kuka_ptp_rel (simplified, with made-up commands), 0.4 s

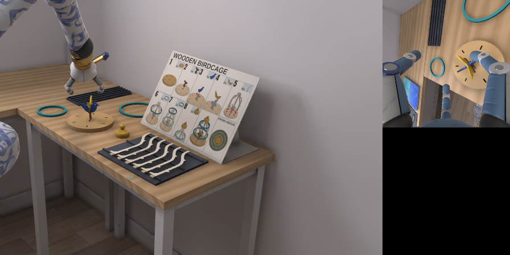R joints 12 41 34 110 75 13 53, 567 273 954, 34 63 -70, -28 -64 -71, 102, tips 0 -62 147, 52 30 147, -48 28 146. Torso joints 565. Base. Camera -170 -1206 1478, 60 70 -38, 78 -63 6

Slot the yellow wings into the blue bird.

PTP_REL {A1 -16.57, A2 2.90, A3 -22.65, A4 -21.32, A5 -31.98, A6 30.00, A7 32.57}
GRIP(88.2)
SET_thumb({thumb_x 0.0, thumb_y 5.0, thumb_z 0.0})
SET_index({index_x -4.6, index_y -2.1, index_z -0.1})
SET_middle({middle_x 5.3, middle_y -3.4, middle_z 0.0})
